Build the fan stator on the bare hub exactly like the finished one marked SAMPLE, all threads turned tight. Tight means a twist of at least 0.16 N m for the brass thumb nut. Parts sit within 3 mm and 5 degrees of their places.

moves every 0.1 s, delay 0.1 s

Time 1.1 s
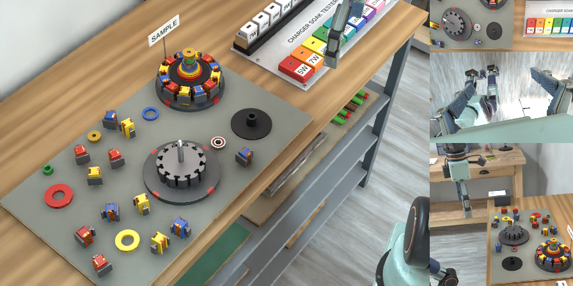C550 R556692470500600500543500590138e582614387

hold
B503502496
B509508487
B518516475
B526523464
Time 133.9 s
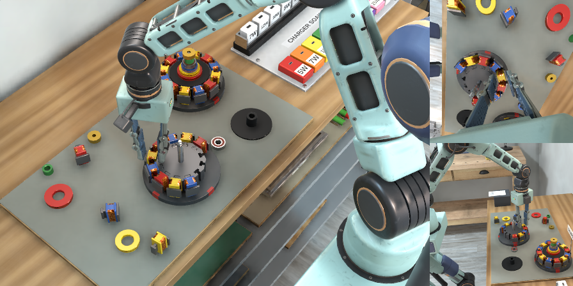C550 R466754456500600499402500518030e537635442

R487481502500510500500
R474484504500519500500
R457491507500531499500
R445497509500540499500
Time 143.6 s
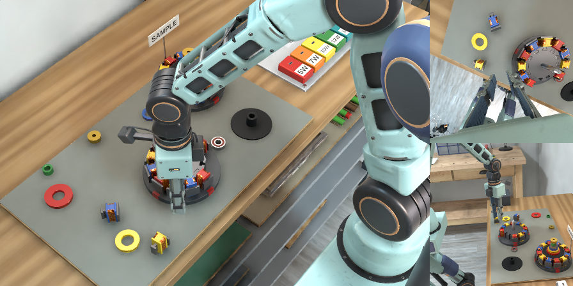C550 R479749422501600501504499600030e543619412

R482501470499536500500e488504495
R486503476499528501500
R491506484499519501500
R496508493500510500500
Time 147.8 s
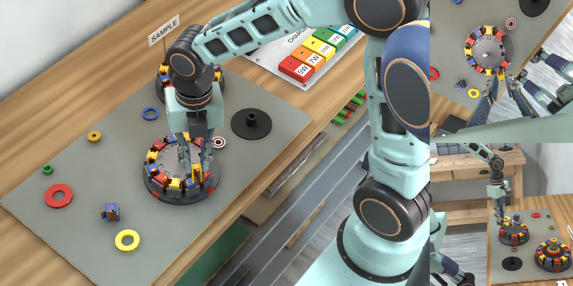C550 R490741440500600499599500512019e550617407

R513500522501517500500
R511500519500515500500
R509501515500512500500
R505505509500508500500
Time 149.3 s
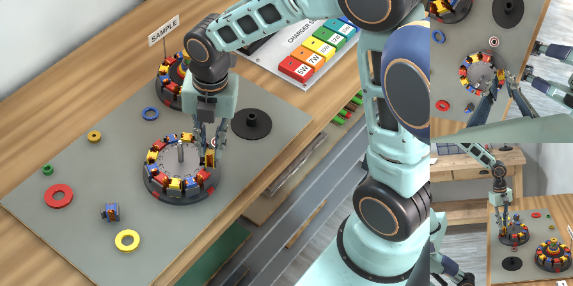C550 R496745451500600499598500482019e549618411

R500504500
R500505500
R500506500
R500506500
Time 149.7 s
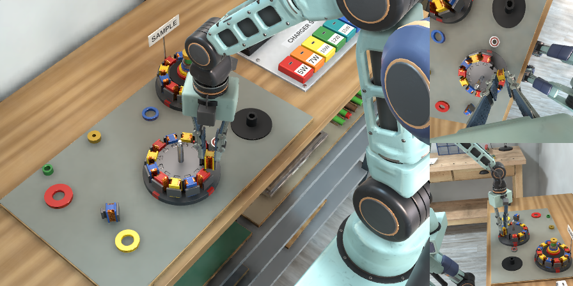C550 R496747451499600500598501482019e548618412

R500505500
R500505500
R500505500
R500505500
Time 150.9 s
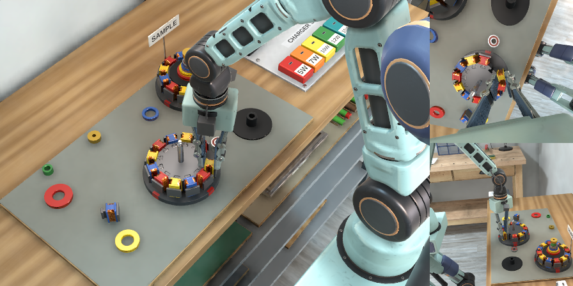C550 R496754451499600500598501482019e544620415

R500500500
hold
hold
hold
R500500500500500500511
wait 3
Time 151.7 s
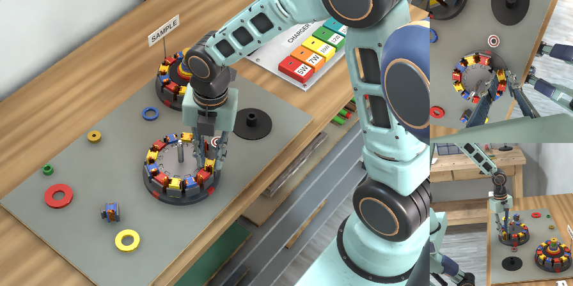C550 R496754451499600500598501482029e544620415

hold
hold
R500492499
R498482498
R492471493500498500500
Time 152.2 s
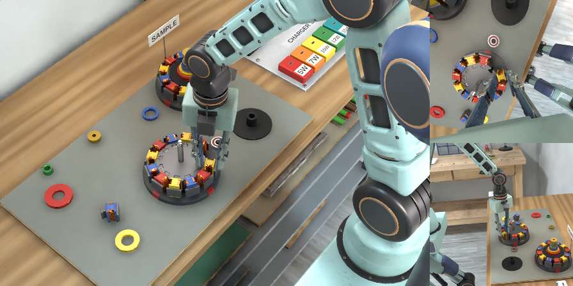C550 R496753451499600500598501482030e545619415

R484466486500497499500
R474475477500495499500
R465489471500493500500
R458498470499492500500
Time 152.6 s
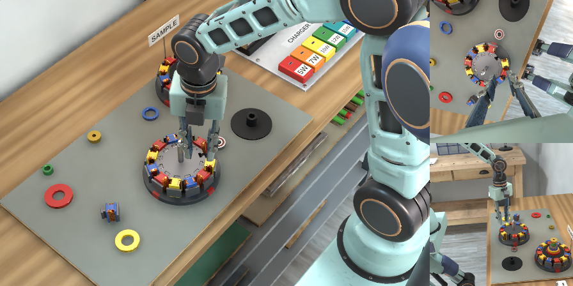C550 R489740445500600501599500487030e549617408

R455500471499492500500
R451501474500492500500
R449502479500492500500
R450506483499492500500
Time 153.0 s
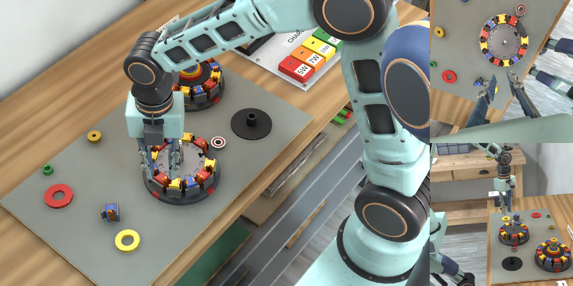C550 R470740433500600500600500498030e538620410

R454513488499492500500
R464523492500494501500
R476530495500497501500
R488524498500499501500
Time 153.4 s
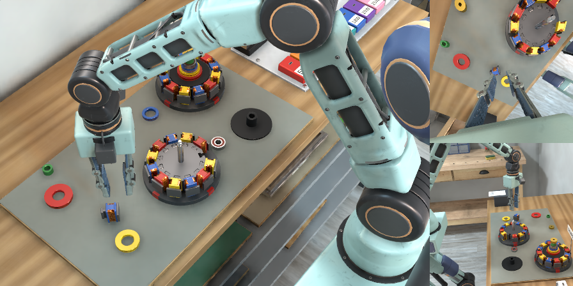C550 R450746427502600500600498510030e523629413

R496514500
R500506500
hold
hold
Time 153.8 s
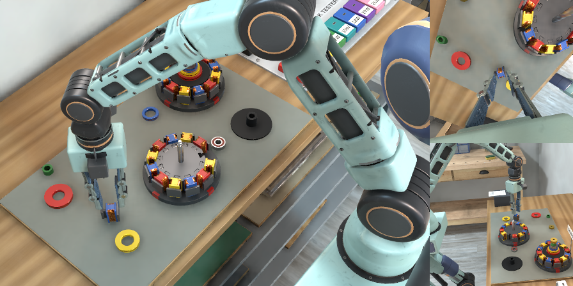C550 R447753427501600500599499511030e518633415

hold
hold
R499504501
R499508501500500501500
R499510501
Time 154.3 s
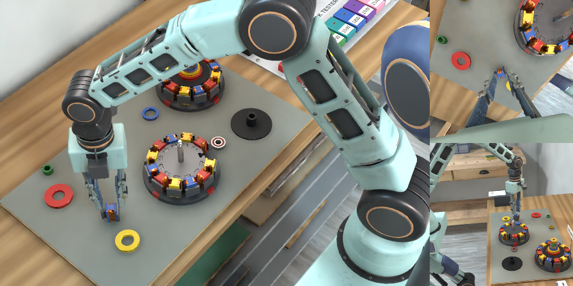C550 R447754427501600500599499511030e517633415

R500509500
R500506500
hold
hold
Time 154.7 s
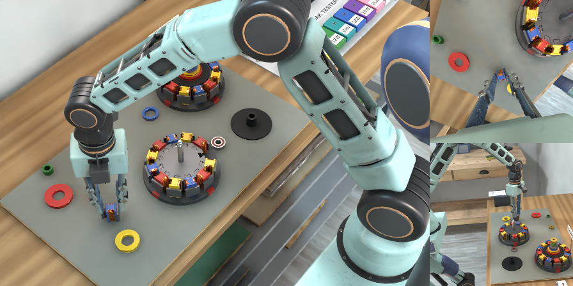C550 R447757427500600500599500510030e516634415

R500500500500500500470
hold
hold
hold
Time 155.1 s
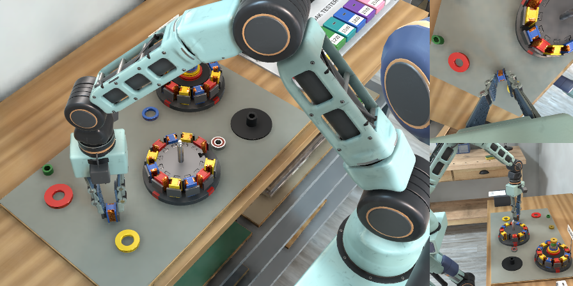C550 R447757427500600500599500510020e516634415

hold
hold
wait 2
R502495500
R505489500
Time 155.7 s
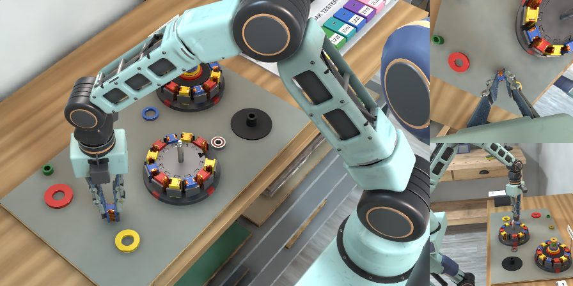C550 R447757427500600500599500510019e516634415

R512480500500499500500
R520474501500498500500
R529471502500497500500
R534472503500496499500
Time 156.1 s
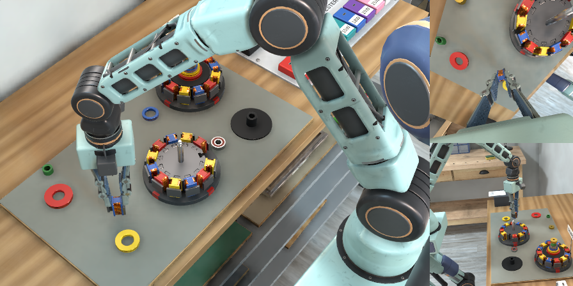C550 R452750427500600500599500512019e523629414

R534480505500496499500
R533490506500497499500
R532497509499497499500
R530499512500496499500
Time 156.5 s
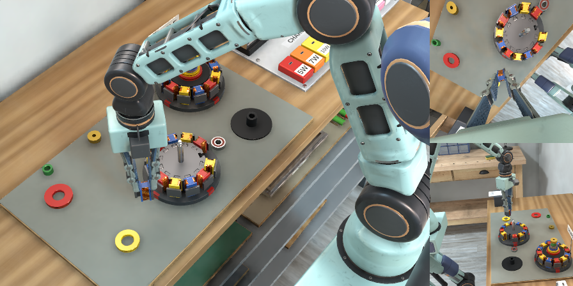C550 R467741429500600500598500517019e537621410

R528500514500496499500
R527500516500496499500
R525500520500496499500
R523499523500497500500
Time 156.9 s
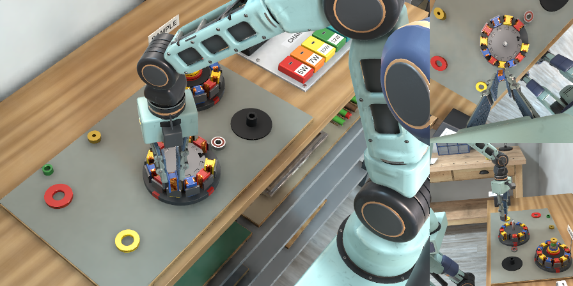C550 R479741435500600500597500523019e544618409

R521500525500497500500
R519500528500496499500
R518500529500496499500
R516500530501497500500
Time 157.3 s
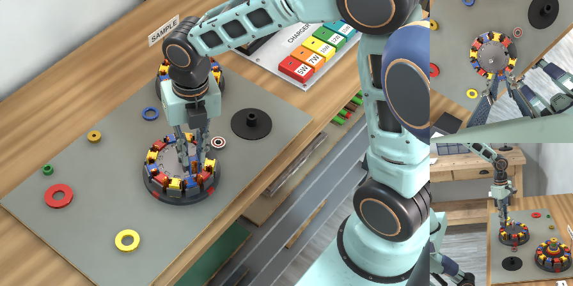C550 R488741446500600499596500528019e548618410

R514499527501497500500
R510500522
R507505514500498500500
R504509507
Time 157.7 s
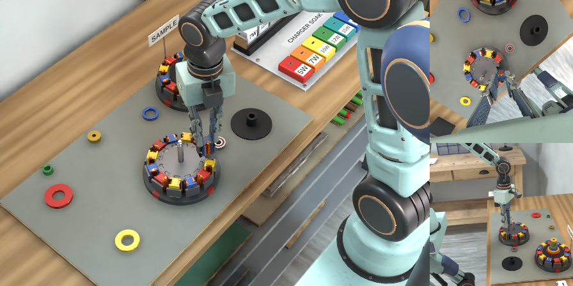C550 R494741457500600499595500532019e549618413

R501509502
R500507500
hold
R500501500
